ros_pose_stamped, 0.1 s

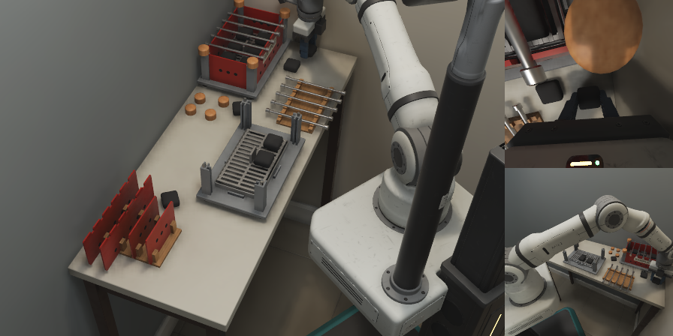R 708 -238 30, 3 -7 -100, 42 -90 7, 39. Base. Camera -520 819 1271, 56 -39 -73, -57 -82 0
pose: {position: {x: 0.7084, y: -0.2377, z: 0.0297}, orientation: {x: 0.976, y: 0.216, z: 0.009, w: 0.036}}
gripper: {position: 0.0390}
base: {forward: 0.0000, left: 0.0000, turn_left: 0.000}

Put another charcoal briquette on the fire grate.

pose: {position: {x: 0.6985, y: -0.2208, z: 0.0663}, orientation: {x: 0.975, y: 0.220, z: 0.010, w: 0.036}}
gripper: {position: 0.0370}
base: {forward: -0.0002, left: 0.0000, turn_left: 0.000}
